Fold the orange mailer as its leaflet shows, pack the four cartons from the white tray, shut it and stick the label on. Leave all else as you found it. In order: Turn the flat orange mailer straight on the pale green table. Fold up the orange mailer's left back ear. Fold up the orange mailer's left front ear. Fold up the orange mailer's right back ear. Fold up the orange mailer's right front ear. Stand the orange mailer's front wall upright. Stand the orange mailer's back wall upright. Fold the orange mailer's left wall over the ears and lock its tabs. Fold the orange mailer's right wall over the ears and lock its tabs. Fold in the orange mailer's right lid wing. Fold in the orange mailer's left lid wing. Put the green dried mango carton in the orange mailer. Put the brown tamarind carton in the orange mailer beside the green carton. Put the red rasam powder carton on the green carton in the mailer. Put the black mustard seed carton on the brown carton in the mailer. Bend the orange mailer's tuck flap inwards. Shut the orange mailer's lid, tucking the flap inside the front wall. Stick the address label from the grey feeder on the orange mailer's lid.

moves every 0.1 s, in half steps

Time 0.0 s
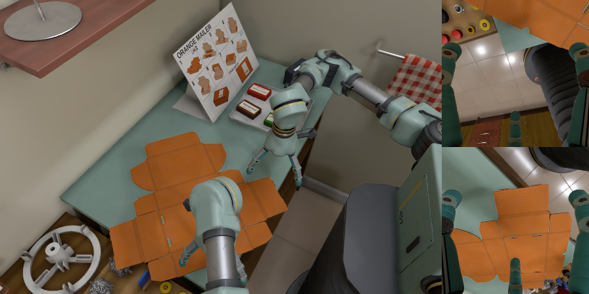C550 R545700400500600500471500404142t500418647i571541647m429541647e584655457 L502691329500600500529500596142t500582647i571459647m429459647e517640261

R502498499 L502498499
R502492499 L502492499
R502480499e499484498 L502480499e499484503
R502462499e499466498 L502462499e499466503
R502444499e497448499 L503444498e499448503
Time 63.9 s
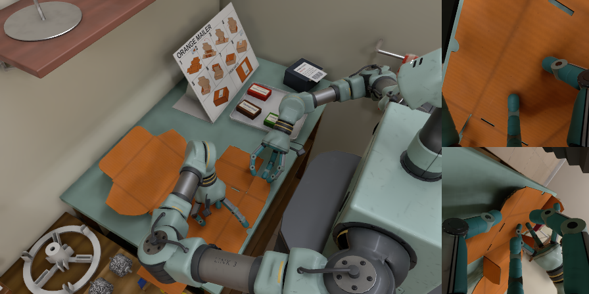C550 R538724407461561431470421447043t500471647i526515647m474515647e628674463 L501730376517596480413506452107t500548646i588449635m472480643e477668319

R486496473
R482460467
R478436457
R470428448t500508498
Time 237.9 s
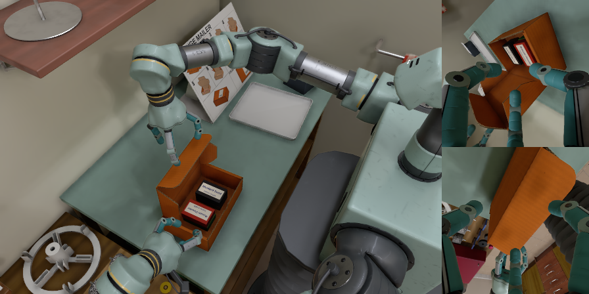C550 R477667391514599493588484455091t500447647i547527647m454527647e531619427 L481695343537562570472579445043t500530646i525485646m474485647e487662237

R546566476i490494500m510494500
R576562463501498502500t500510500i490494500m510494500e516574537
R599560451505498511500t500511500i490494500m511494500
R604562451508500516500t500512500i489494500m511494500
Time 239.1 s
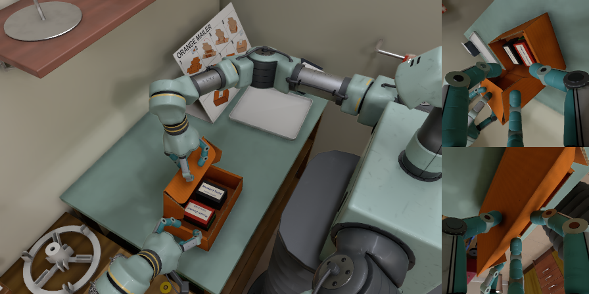C550 R483685387514599493588484456043t500471645i525516646m475516645e533635431 L481695343537562570472579445043t500530646i525485646m474485647e487662237

R507510500
R514514496
R512514497
R509510499
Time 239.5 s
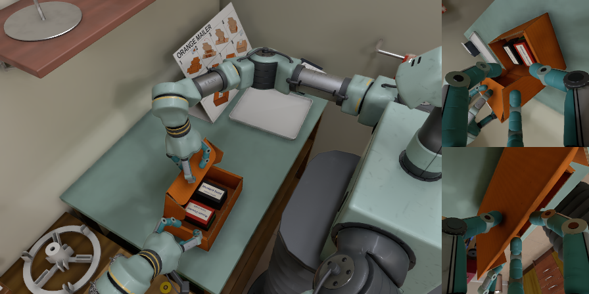C550 R485687386514599493588484456042t500471645i524516645m476515645e533637432 L482695343537562570472579445043t500530646i525485646m474485647e487662237

hold
hold
hold
R527514491508500514500
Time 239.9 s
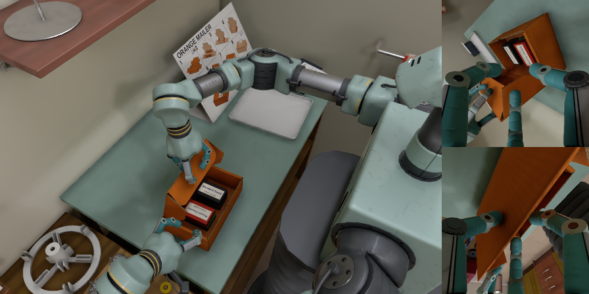C550 R485687386514599493588485456041t500471645i524515645m476515645e533637432 L482695343537562570472579445043t500530646i525485646m474485647e487662237

R550528479515500528500
R564538470521500541500e529556532
R564540470522500548500e525542529
R557544475523500549500e517520520
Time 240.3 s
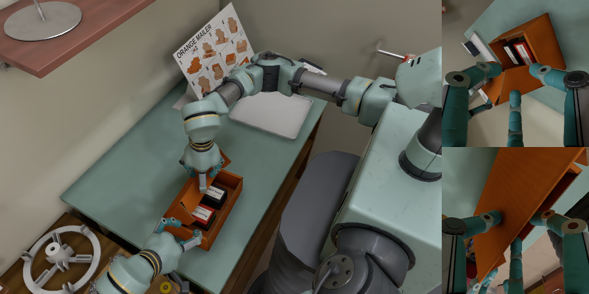C550 R493692383494600503589507455042t500470646i524515645m476516645e537643436 L482695343537562570472579445043t500530646i525485646m474485647e487662237

R551546476525500548500e507498512
R548552478524500546500e497482499
R544556480524500546500e487476487
R541562482521500546500e477468470 L503498501
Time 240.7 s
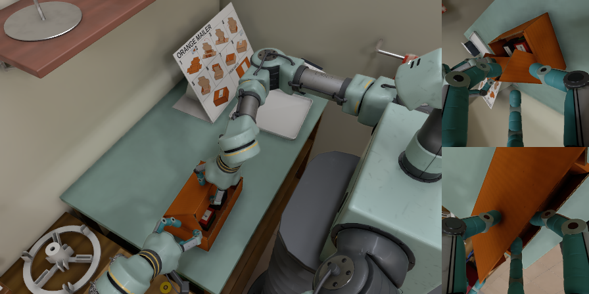C550 R499700380469594516584535458042t500470646i524516645m476516645e537641437 L482695343537562570472579445043t500530646i525485646m474485647e487662237

R536562483520498544500e461438447
R528552488516498535500e457426442
R517534494e467440450
Re483468473
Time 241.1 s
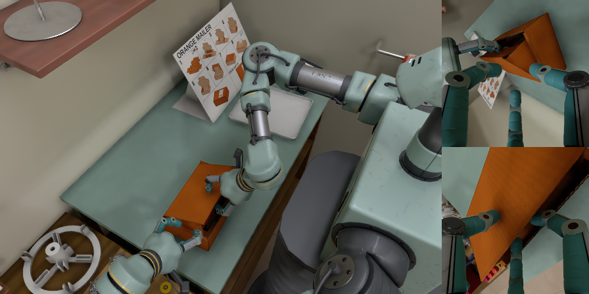C550 R502707378453585523576553462043t500469646i524516646m476516645e532632430 L482695343537562570472579445043t500530646i525485646m474485647e487662237

hold
hold
hold
R501502502501500497500m501497500
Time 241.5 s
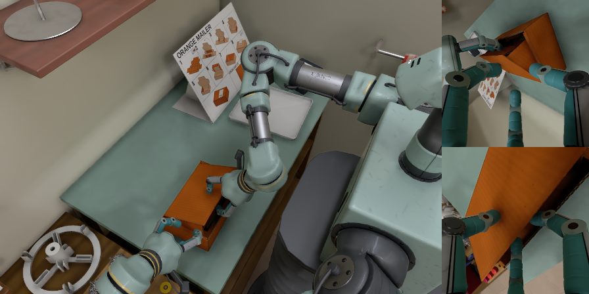C550 R502708378452585523576553462043t500469646i524516646m476516646e531630428 L482695343537562570472579445043t500530646i525485646m474485647e487662237

R505508501493500485500t500502500i501498500m500498500e507500512 Le498502504
R512514497488498472500t500497501i506501501m495501501e514500522 Le498502504
R520516495483498464500t500492501i510504501m490504501e517506532
R524514493482500462500t500491501i511504501m489504501e519516531
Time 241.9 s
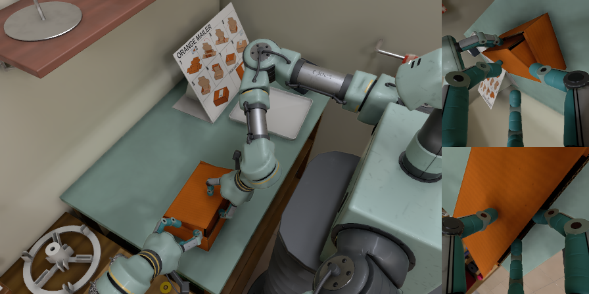C550 R505710377463591518582541460055t500464647i530519646m470519647e532630430 L482695343537562570472579445043t500530646i525485646m474485647e487662237

R523512491482500462500t500492500i510503500m490503500e518522529
R519510493482500462500t500494500e518524529
R517510494481500460500t500496499i502501500m498501500e517524525 Le498504501
R514506496481500460500
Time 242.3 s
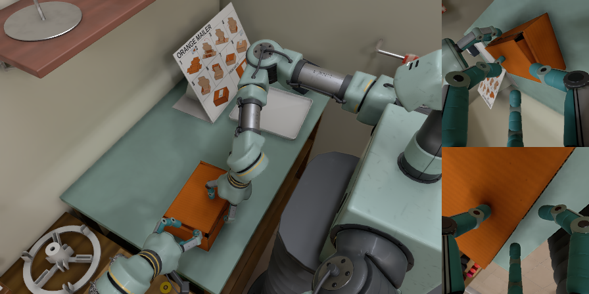C550 R508712375482598509588520457071t500455647i537521647m463521647e534633434 L482696343537562570472579445043t500530646i525485646m474485647e487663237

R511502498479500459500t500501499i499499500m501500500
R508502498478500460500t500503500
R504502500478500460500t500504500
R500500500480500463500t500504500
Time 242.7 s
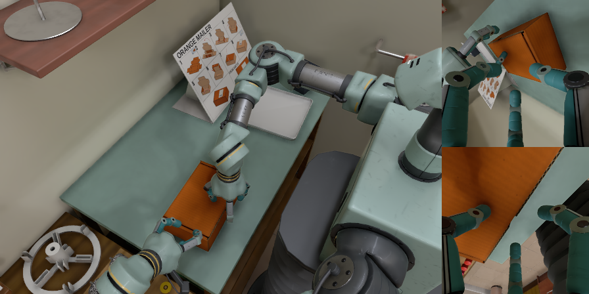C550 R509712375503600499590497456069t500456646i536521647m464521647e536636437 L482695343537562570472579445043t500530646i525485646m474485647e487662237

R498500501484500470500t500504500
R501494502489500478500t500504500
R504464502
R508434509496500493500t500503501
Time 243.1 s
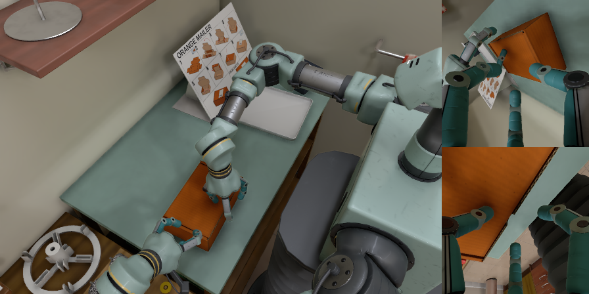C550 R509711375515599493589484456067t500460646i536521647m464521647e537637437 L481695343537562570472579445043t500530646i525485646m474485647e487662237

R518414533498500497500t500501500
R531416558t500499500
R544430583
R549444592
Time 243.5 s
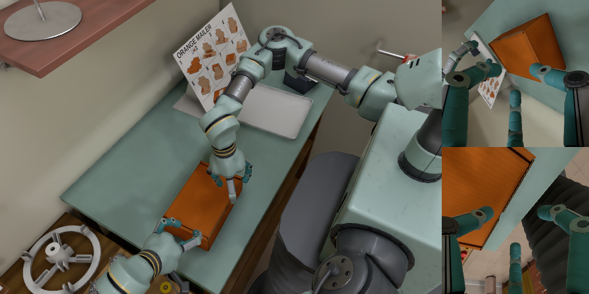C550 R513699383515598492588483457067t500459646i536521647m464521647e542629444 L482695343537562570472579445043t500530646i525485646m474485647e487662237

R539462572
hold
R510490517
hold
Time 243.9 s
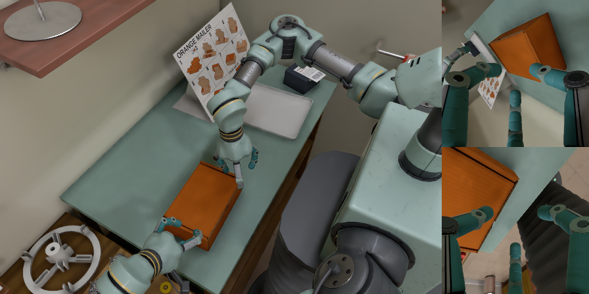C550 R517695390516598492588483457067t500459646i536521647m464521647e549625451 L482695343537562570472579445043t500530646i525485646m474485647e487662237

hold
hold
hold
hold
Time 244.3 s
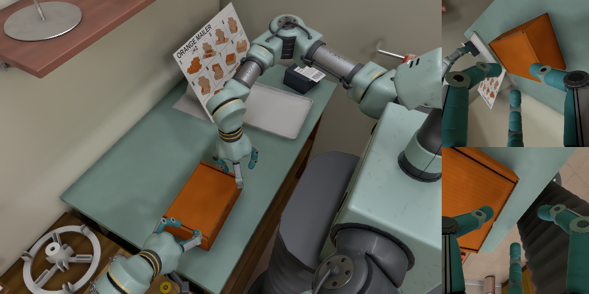C550 R517695390516598492588482457067t500459646i536521647m464521647e549625451 L482695343537562570472579445043t500530646i525485646m474485647e487662237

R504498500
R504498500
hold
R504498500
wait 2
B496500500
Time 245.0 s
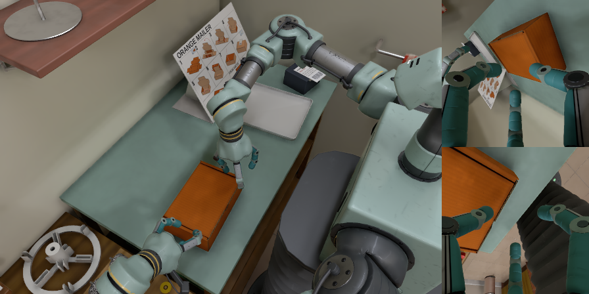C550 R517695390516598492588482457067t500459646i536521647m464521647e549625451 L482695343537562570472579445043t500530646i525485646m474485647e487662237

B485498500
B469496500
B454494499
B445494499
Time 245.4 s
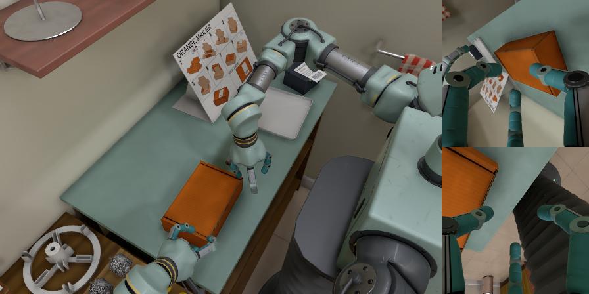C550 R529696385516598492588482457067t500459646i536521647m464521647e559625447 L494696338537562570472579445043t500530646i525485646m474485647e497661232

B442494499
B447494500
B457495499
B472497500
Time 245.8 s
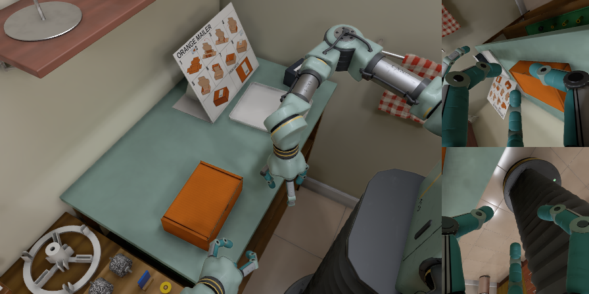C550 R550695376515599493588483456067t500459646i536521647m464521647e579625437 L514695329536562570471579446043t500530646i525485646m474485647e517662224

hold
hold
hold
hold
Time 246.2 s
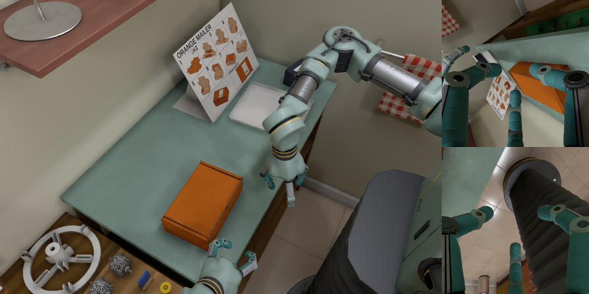C550 R548696376516598492588482456067t500459646i536521647m464521647e582625436 L513696330537562570472579445043t500530646i525485646m474485647e519662223

hold
hold
hold
hold
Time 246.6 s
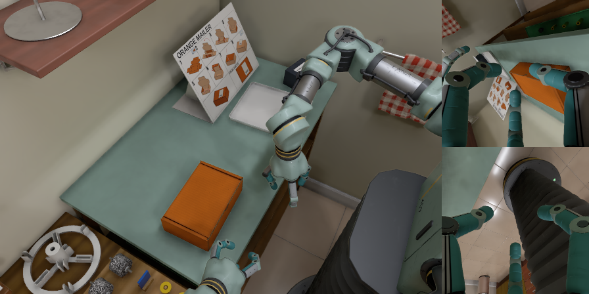C550 R550695376515599492588483456067t500459646i536521647m464521647e582625436 L515695329537562570472579445043t500530646i525485646m474485647e519662223

hold
hold
hold
hold
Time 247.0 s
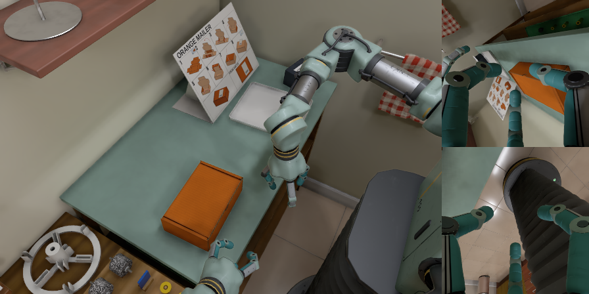C550 R550695376516598492588482456067t500459646i536521647m464521647e582625436 L514695329537562570472579445043t500530646i525485646m474485647e519662223

hold
hold
R502500499498500501500
R502502496494498501500
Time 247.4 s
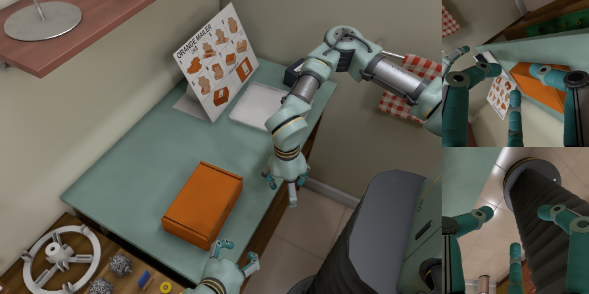C550 R550695376516598492588482456067t500459646i536521647m464521647e582625436 L514695329537562570472579445043t500530646i525485646m474485647e519662223

R503504493488496503500
R505506490482494504500e517512516
R506508487477492505500e521516520
R504510484471490506500e525520522
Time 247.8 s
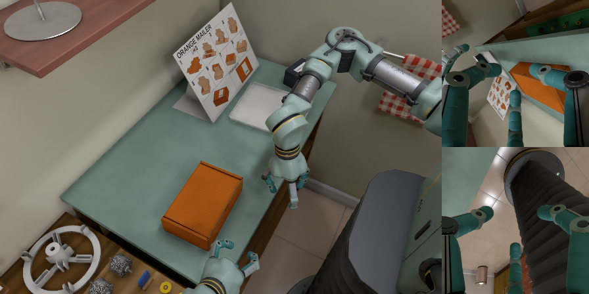C550 R550697374514598483590480461067t500459646i536521647m464521647e584627438 L514695329537562570472579445043t500530646i525485646m474485647e519662223

R503512477466488509500e527532526
R500510477459490513500e534534529
R498508473454490516500e544536534
R496506474451492520500e550540535
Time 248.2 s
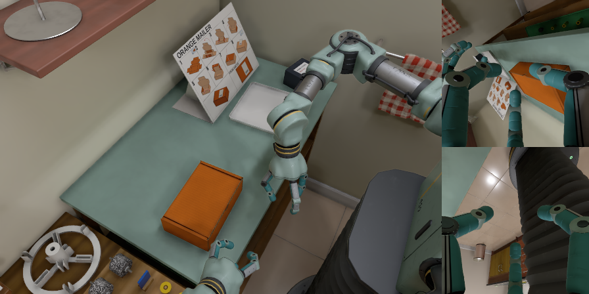C550 R549698369510593464593479471067t500459646i536521647m464521647e589631442 L514695329537562570472579445043t500530646i525485646m474485647e519662223

R493502474447494525500e558548537
R488494477446498531500e562546537
R482488483445502536500e570548537
R476482491445508541500e576552536
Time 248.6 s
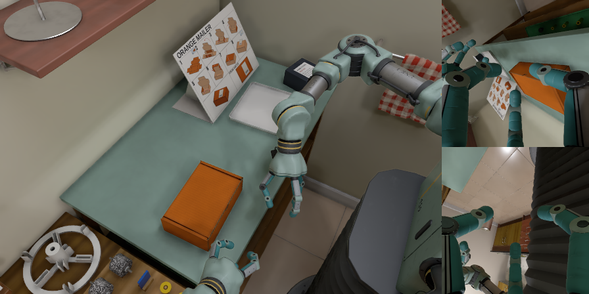C550 R547698365497580440596486477067t500459646i536520647m464521647e598638448 L514695329537562570472579445043t500530646i525485646m474485647e519662223

R470478504448514546500e582552534
R464474517451522551500e588550533
R459472537455530553500e597546532
R456470555462538556500e602544529
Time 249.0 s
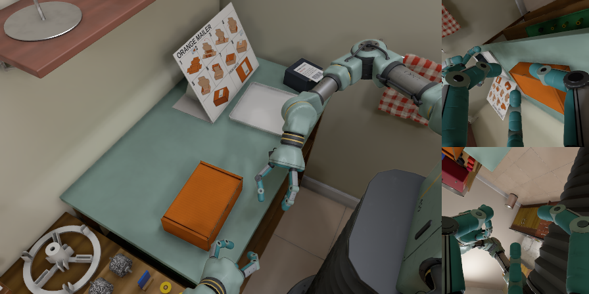C550 R540694367472558424595504468067t500459646i536520647m464521647e610645453 L514695329537562570472579445043t500530646i525485646m474485647e519662223

R455470579469546556500e603540524
R456474602479554557500e609536520
R462480626487562555500e611532517
R471486649496568551500e611524512
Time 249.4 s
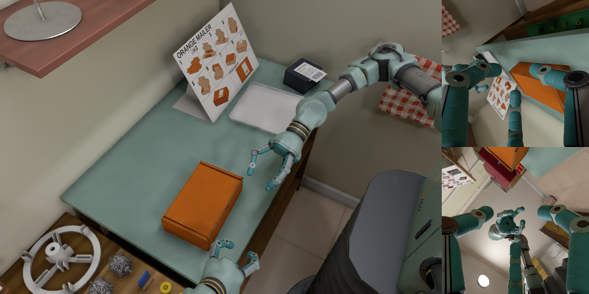C550 R532689382438536430578525443067t500459646i536520647m464521647e627650457 L514695329537562570472579445043t500530646i525485646m474485647e519662223

R485494671508574547500
R501502689518578541500
R521510703527582533500e612508500
R542516711534582526500
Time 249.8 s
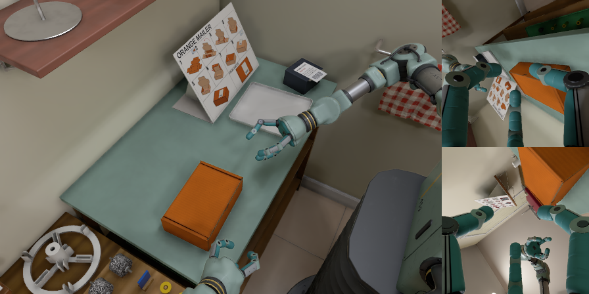C550 R531689412410523464543544421067t500459646i536520647m464521647e644652458 L514695329537562570472579445043t500530646i525485646m474485647e519662223

R563522715541582517500
R585526715546582507500
R605526710551580499500e593482488
R623524701555578490500e589480485
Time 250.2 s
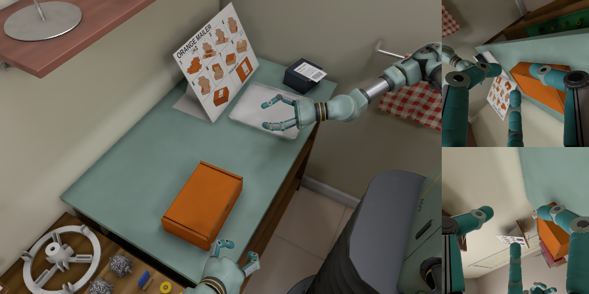C550 R543693445403522510507564423067t500459646i536520647m464521647e660650457 L514695329537562570472579445043t500530646i525485646m474485647e519662223

R638520688555574483500
R650516673555568476500
R656508656554564469500 L502498499
R657502638552560466500
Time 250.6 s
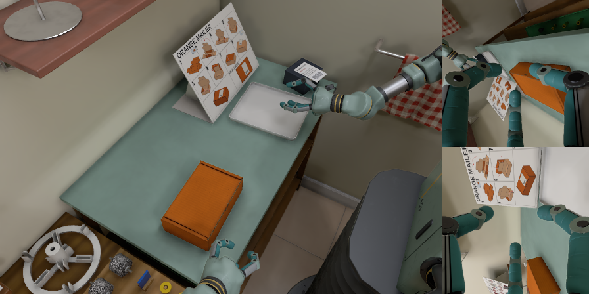C550 R565696473417525549492583445067t500459646i536520647m464521647e673646454 L514695329537562570472579445043t500530646i525485646m474485647e519662223

R655496619548554464500
R650490603545550463500
R640486588541544463500
R629482573537538465500
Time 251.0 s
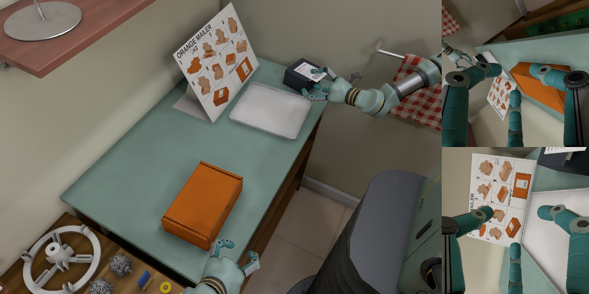C550 R588695490437524574498595468067t500459646i536520647m464521647e681640451 L514695329537562570472579445043t500530646i525485646m474485647e519662223

R615480558531534467500
R601478546528528469500
R585480535524524474500
R567482525518520480500
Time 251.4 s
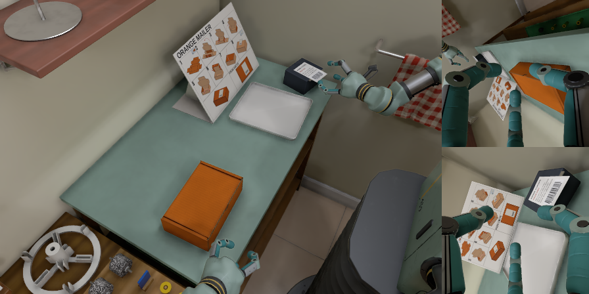C550 R604693498453521586510598481067t500459646i536520647m464521647e686636449 L514695329537562570472579445043t500530646i525485646m474485647e519662223

R549486519514514484500
R532488511508510490500
hold
hold
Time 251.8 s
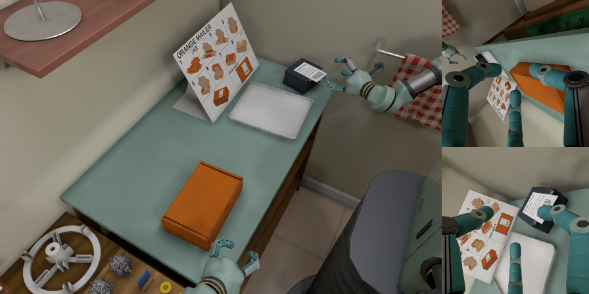C550 R609691500459520589515598485067t500459646i536520647m464521647e687634449 L514695329537562570472579445043t500530646i525485646m474485647e519662223

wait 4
R500496496
hold
R499496494
hold
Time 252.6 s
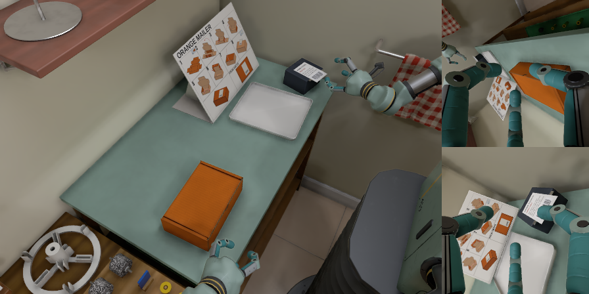C550 R609691500459520589515598485067t500459646i536520647m464521647e687634449 L514695329537562570472579445043t500530646i525485646m474485647e519662223

hold
hold
R505526511t500503500i497499500m503498500
R508556525t500511500i490495500m510494500
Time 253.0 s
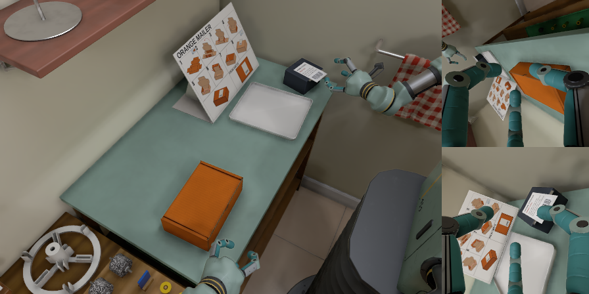C550 R609692500459519589515598485064t500460646i535520647m465520647e687635449 L514695329537562570472579445043t500530646i525485646m474485647e519662223

R510582536t500512500i490494500m510494500
R511594540t500512500i490494500m511494500
R512596542t500508500i493496500m507496500
R512592539t500506498i492496497m508495497
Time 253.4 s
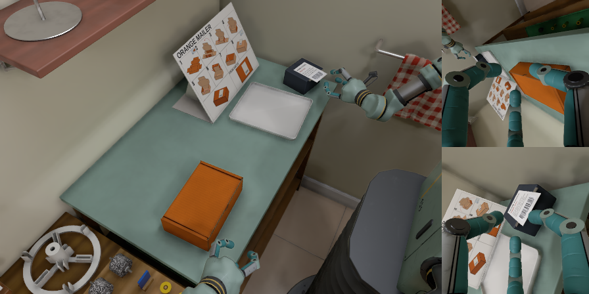C550 R611707507459519589514598485038t500474646i524514647m477514647e682641451 L514695329537562570472579445043t500530646i525485646m474485647e519662223

R509566530t500502500i497499500m503498500
R505538516t500503499i495497498m505497498
R503514505499500498500t500511496i487492494m513492494
Rt500500501i500499500m501500500
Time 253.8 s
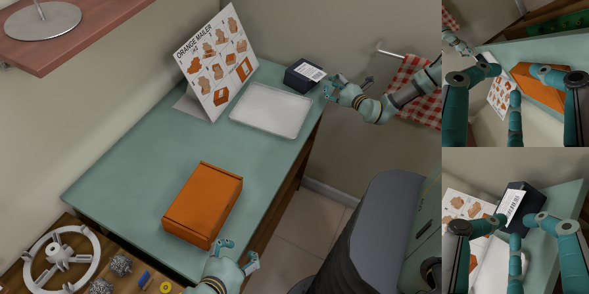C550 R611714510459520589515598485018t500482644i515508643m486508643e679646452 L514695329537562570472579445043t500530646i525485646m474485647e519662223

Rt500506498i492495497m508495497
Rt500495503i506504504m494504504
R498498504t500504499i496498499m504498499
R483508529t500496502i505503503m494504503
R467516558
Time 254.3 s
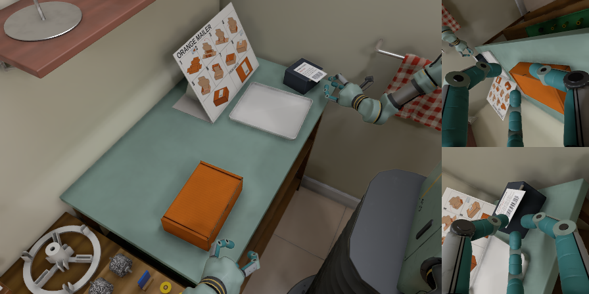C550 R611714511459520589515598485019t500481645i515509644m486508644e678647452 L514695329537562570472579445043t500530646i525485646m474485647e519662223

R463520570500498500500m495503502
R468516566
R480508545
hold
